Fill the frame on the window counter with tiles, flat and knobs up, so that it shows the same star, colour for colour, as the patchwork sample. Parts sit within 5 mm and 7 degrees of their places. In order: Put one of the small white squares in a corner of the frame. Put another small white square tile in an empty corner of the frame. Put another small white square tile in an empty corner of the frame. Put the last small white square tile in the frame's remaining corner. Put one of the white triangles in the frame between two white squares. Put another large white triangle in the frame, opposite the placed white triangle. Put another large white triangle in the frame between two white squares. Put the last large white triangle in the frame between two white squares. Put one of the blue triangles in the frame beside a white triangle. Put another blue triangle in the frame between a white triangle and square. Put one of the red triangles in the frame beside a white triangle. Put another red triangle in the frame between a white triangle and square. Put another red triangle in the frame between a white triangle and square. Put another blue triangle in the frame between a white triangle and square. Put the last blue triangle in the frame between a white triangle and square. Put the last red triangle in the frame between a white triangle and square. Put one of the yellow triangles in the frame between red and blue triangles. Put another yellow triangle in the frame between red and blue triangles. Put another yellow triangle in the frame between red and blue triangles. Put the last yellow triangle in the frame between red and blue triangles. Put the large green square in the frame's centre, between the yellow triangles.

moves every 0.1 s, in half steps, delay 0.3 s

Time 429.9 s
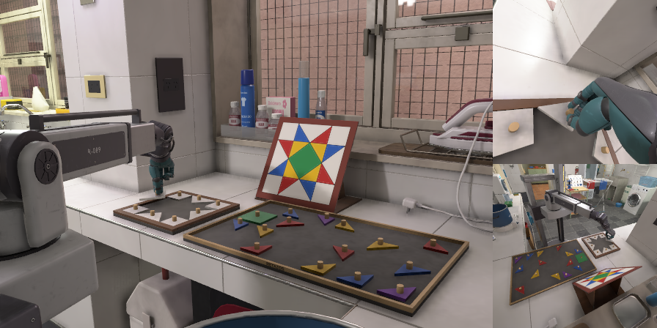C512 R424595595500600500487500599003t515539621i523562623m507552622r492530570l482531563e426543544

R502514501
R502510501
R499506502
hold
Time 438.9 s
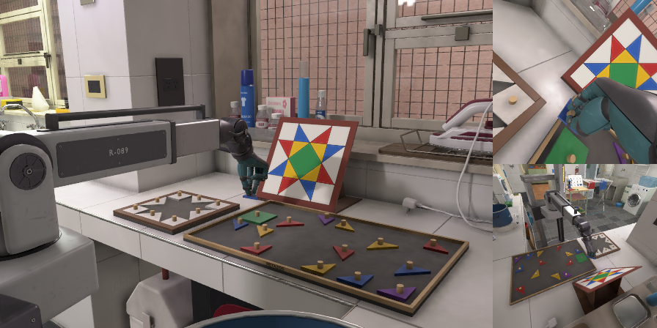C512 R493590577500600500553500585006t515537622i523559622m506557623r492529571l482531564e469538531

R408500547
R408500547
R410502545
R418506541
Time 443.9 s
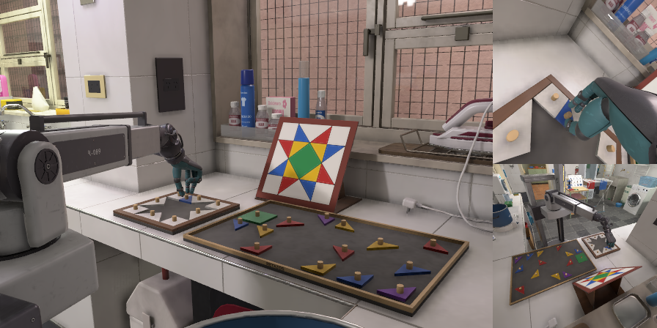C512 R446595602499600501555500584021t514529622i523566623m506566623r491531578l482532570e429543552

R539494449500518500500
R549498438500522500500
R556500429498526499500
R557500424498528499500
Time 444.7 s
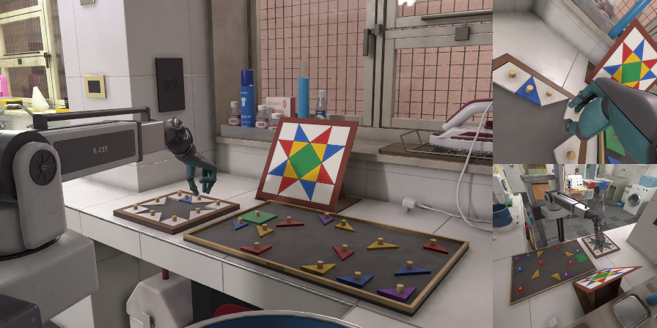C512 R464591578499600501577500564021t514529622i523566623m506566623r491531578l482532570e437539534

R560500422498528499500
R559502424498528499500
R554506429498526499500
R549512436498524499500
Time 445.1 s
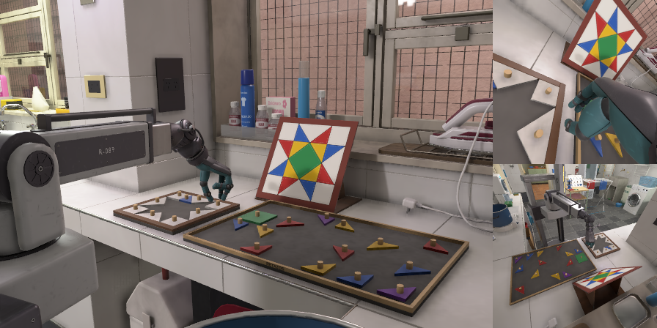C512 R477591560500600501589500546021t514529622i523566623m506566623r491531578l482532570e444539522

R541516448498520499500
R533518460498516499500
R523516474499510497500
R513512485499506497500
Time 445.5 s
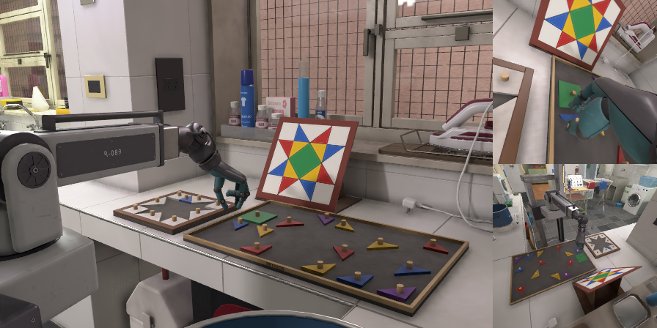C512 R487593546499600500596501529021t514529622i523566623m506566623r491531578l482532570e450541513

R506508494
hold
R502500501
hold
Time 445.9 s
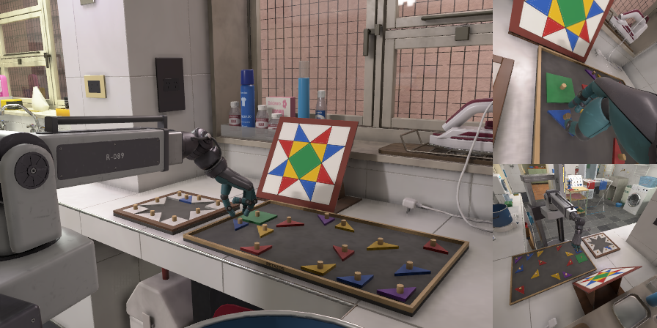C512 R491596542500600500597500524021t514529622i523566623m506566623r491531578l482532570e452543511

hold
hold
hold
R499502502
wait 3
R503510499
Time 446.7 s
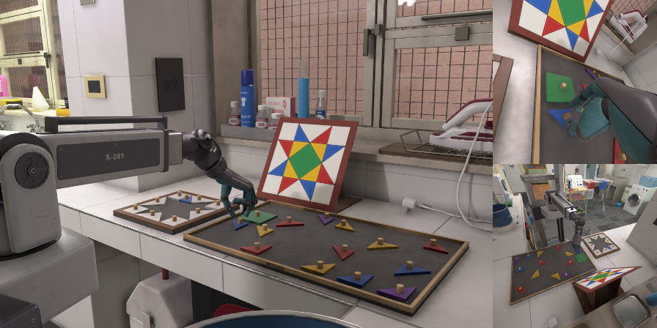C512 R490596542501600500597500524021t514529622i523566623m506566623r491531578l482532570e452543511

R503520499t501502500i500495499m500499500
R503520499t501506500i500492499m500496500
R502516501
Rt500505500i500497500m500496500
Rt500504500i500497499m500495500
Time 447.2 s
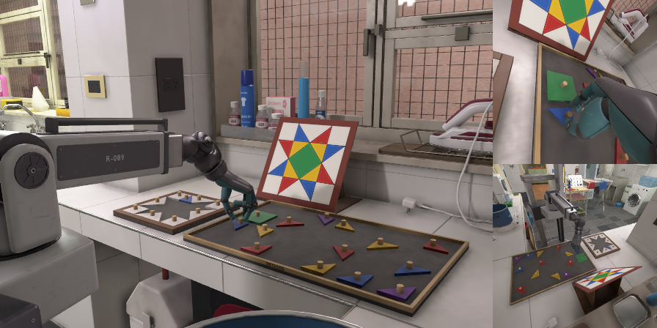C512 R491599541501600500597499524019t515530622i523563623m506565623r491531578l482532570e452546510

Rt500504500i500496499
Rt500505500i500497499m500495500
Rt500502499i500506501m500499499
R500502500t500505497i500505501m500498498r500499497l501500499
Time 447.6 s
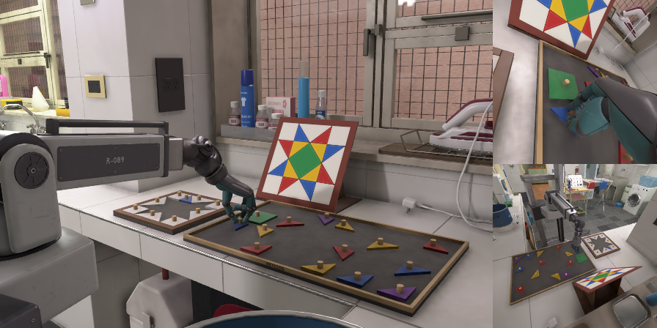C512 R491600541501600500597500524007t515536622i523557622m506560623r491531578l482532570e452547511

Rr500499496l501500497
Rt500505498i500499500m500496499r500499496l501499496
R502500501t499503499r500499496l501499497
Ri500499500r500499496l501500498
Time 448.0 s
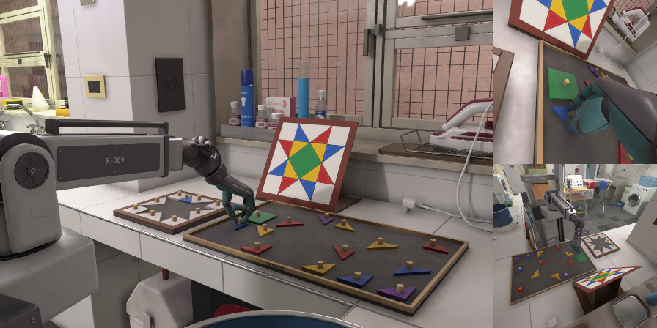C512 R490600541501600500597500524007t516538621i524561622m506559623r491531577l482532568e452547510

R502498501l501500498
R502484501
R502468501r500500497
R497460501
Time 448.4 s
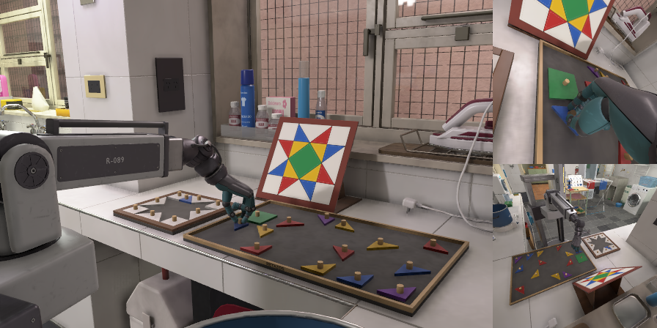C512 R491600541501600500597500524006t516538621i524560622m506559623r491530573l483531564e452547510

R490460505
R474472511
R457482516499498502500
R438492523499496502500
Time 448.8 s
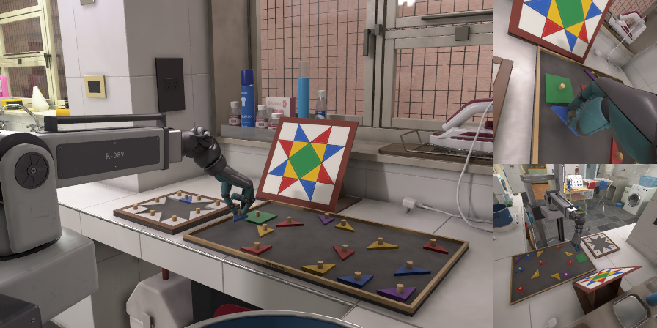C512 R489592542501600500597500524006t516538621i524560622m506559623r492530571l483531563e451540511

R424498529
R413502531500496500500
R406502533502494501500
R403500535
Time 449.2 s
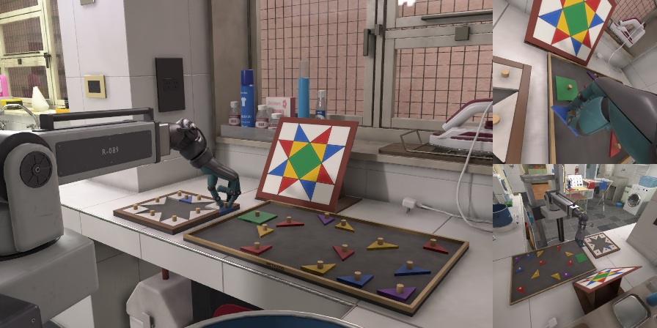C512 R476590546500600499597500526006t516538621i524560622m506559623r492530571l483531563e440538514

R403500535499496502500
R413506531499494502500
R422510528
R436514524499498502500
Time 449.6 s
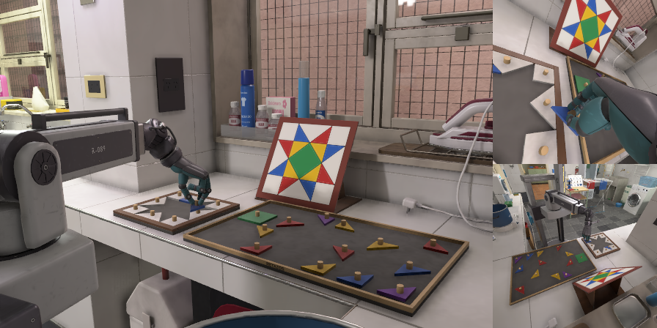C512 R454590554501600500596499529006t516538621i524560622m506559623r492530571l483531563e422538518

R450516518499496502500
R467512513
R481508509
R492506504
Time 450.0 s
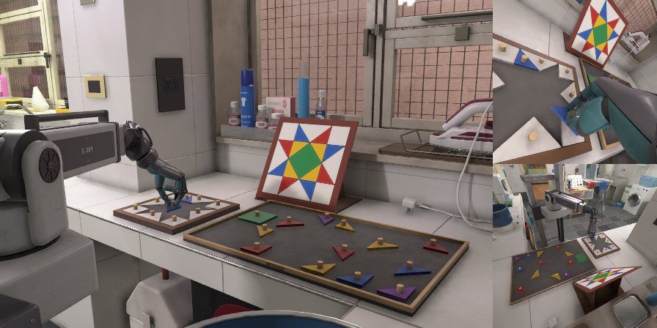C512 R439592559501600500595499532006t516538621i524560622m506559623r492530571l483531563e411540522

hold
hold
hold
hold
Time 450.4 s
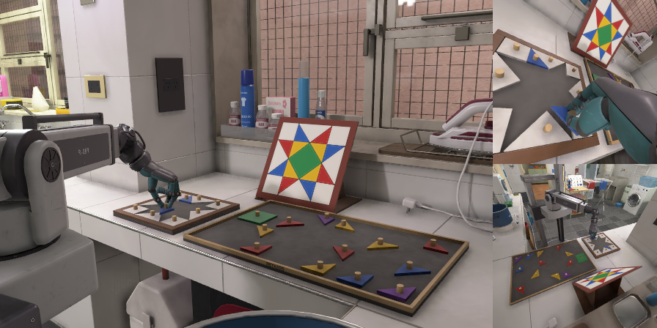C512 R436594560500600500595500532006t516538621i524560622m506559623r492530571l483531563e409541523

hold
hold
R504498501
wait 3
R504510499500502500500
R505518497500504500500
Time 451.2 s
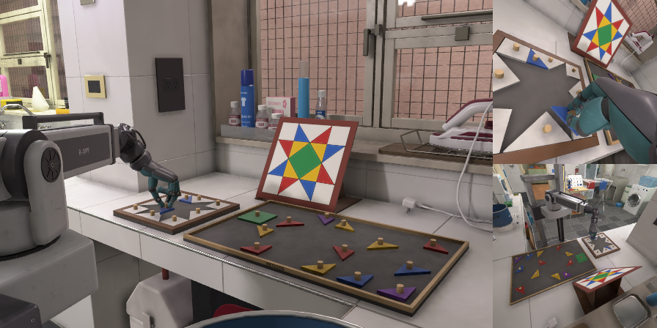C512 R436593560500600500595500532006t516538621i524560622m506559623r492530571l483531563e409541523

R503518499
R503516499
R502514501
R502512501
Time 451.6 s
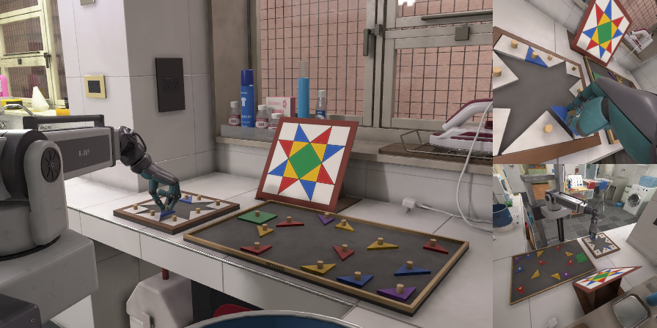C512 R437596559500600500595500530006t516538621i524560622m506559623r492530571l483531563e409543523

R503510499
R501506496
R501504496
R501504496t500502500r500500499
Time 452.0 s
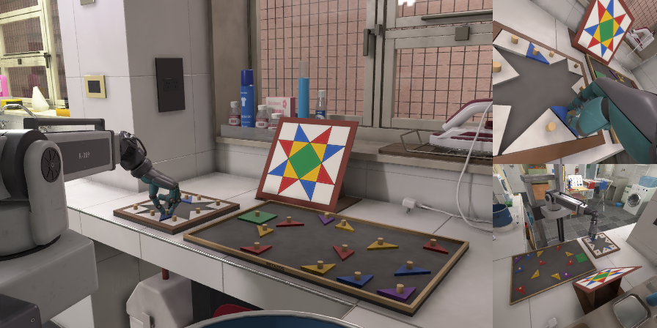C512 R437599559500600500595500530006t516538621i524560622m506559623r492530571l483531563e409546523

Rt500501500m500499500
Rt500499500m500501500r499500500
Ri500501500r499500500
Rm500502500r500500499
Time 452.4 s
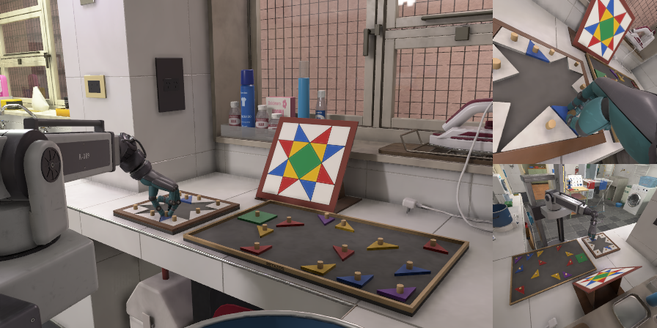C512 R437600558500600500595500530007t516537622i524560622m506559623r492530571l483531563e409546522

Rt500499500i500502501r500500499
Rt500497500i500504501m500503500
Rt500495500m500505500r500500502l500500502
Rt499495500r500501503
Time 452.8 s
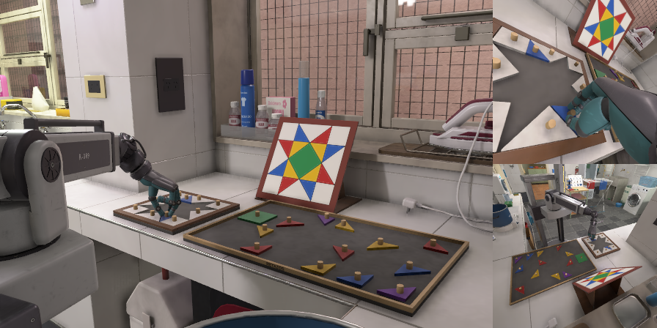C512 R437600558500600500595500530010t516536622i524561623m506561623r492530572l483531563e409546522

Rm500502500r500501503l500501504
Rr500501503l500502504
Rt500499500r500501503l500501502
Rl500501502
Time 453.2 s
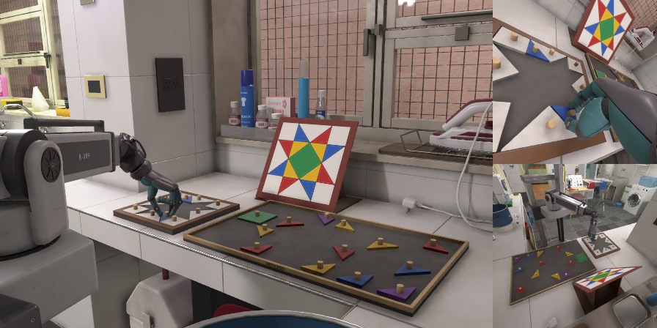C512 R437600558500600500595500530019t515531622i524565623m506565623r492530575l482531566e409546522

Rl500500502
Rr500500501l500500503
Rl500500501
Rl500500501
R504498501t500499500i500501500m500501500
R504486501
R502472501i500501500
R506468500t500499500
R514468502500496500500
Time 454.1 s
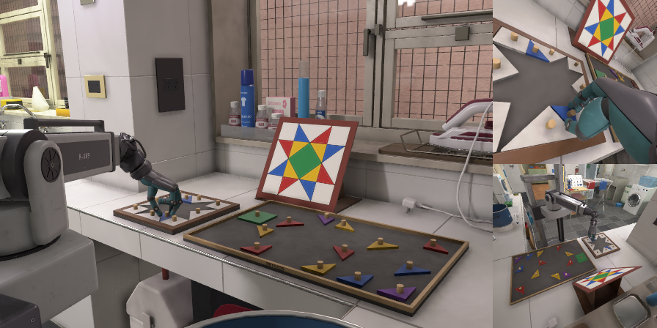C512 R437599559500600500595500530020t515530622i524565623m506566623r492531578l482532570e409545522

R530476503500488500500
R551486505500480500500
R570496503500472500500
R582500500500468500500
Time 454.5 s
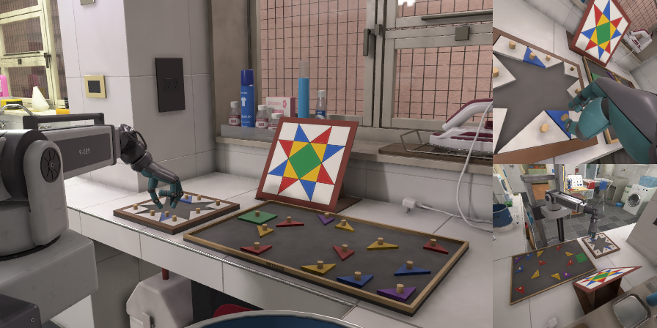C512 R439592559500600500594500533022t515529622i524566623m506566623r492531578l482532570e412540522

R573500496500472500500
R555500492502478501500
R547500492502480501500
R545500491501480498500
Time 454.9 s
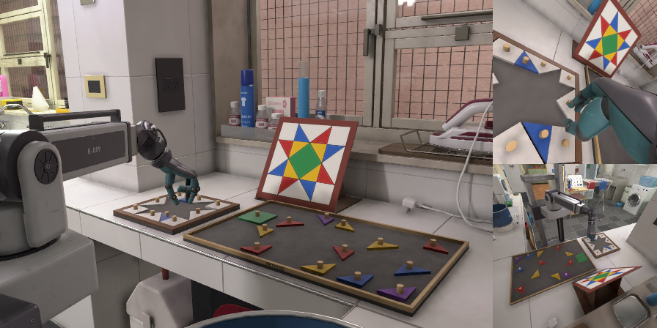C512 R454591559500600499585500552022t515529622i524566623m506566623r492531578l482532570e427539518

R543500488501480498500
R543500484500480500500
R543500484500480500500
R543500484500480500500
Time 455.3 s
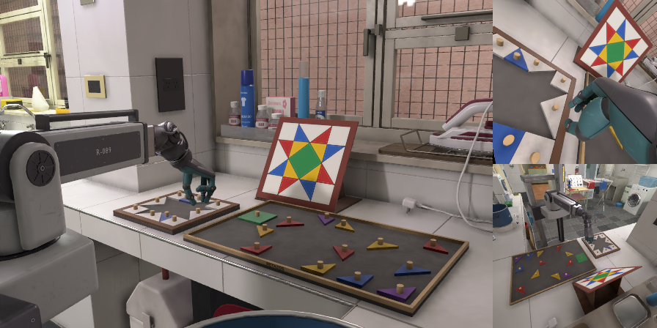C512 R464591557500600500576500565022t515529622i524566623m506566623r492531578l482532570e437539513

R542502480500480500500
R539500477500480500500
R537500474500480500500
R537500474500478500500
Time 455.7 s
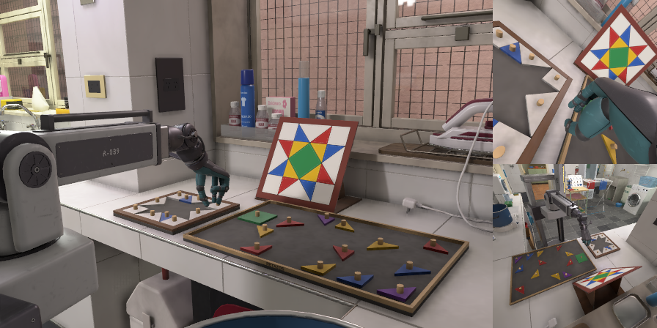C512 R473591553500600500564500576022t515529622i524566623m506566623r492531578l482532570e447539508

R536500472500478500500
R533500468500480500500
R531502468500480500500
R532502464500480500500
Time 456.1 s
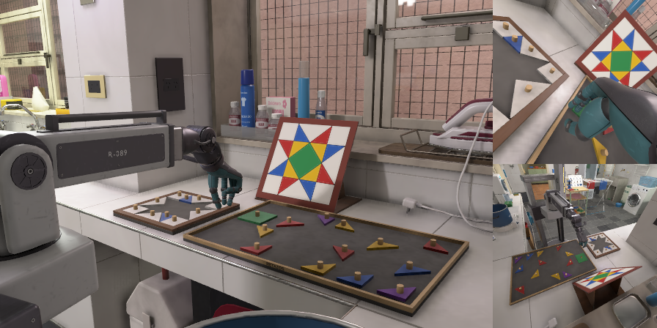C512 R481591547500600500551500586022t515529622i524566623m506566623r492531578l482532570e457539501

R539500449499472502500
R544500432499466502500
R543500423500464500500
R536502419498464499500
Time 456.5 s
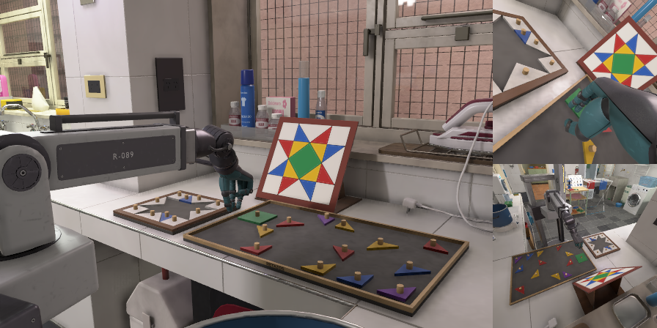C512 R488591539500600500536500593022t515529622i524566623m506566623r492531578l482532570e467539492

R532502418498466499500
R528502417497466501500
R523506415497468501500
R519512418498470499500
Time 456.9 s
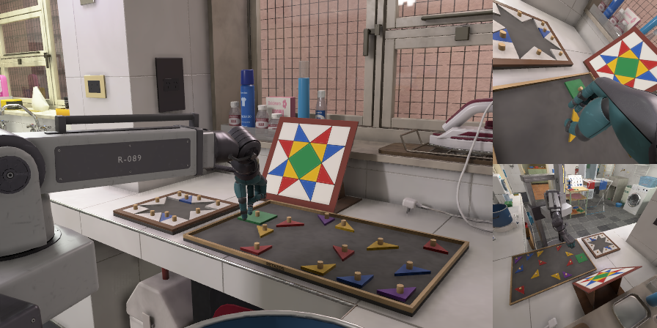C512 R497591522500600501509499600022t515529622i524566623m506566623r492531578l482532570e479539477

R514518429498476499500
R509520444497480501500
R505516464497486501500
R505512478497492501500
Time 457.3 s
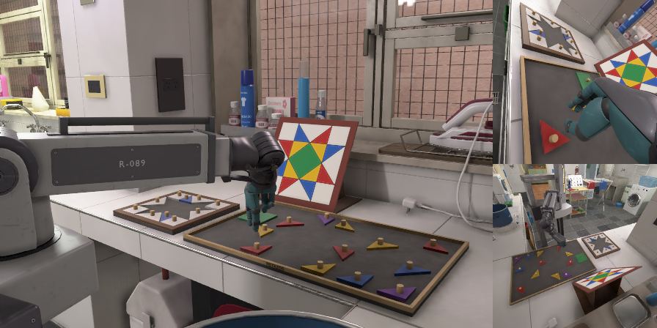C512 R501593503501600501485499599022t515529622i524566623m506566623r492531578l482532570e487541464

R503508490
hold
R499500502
hold
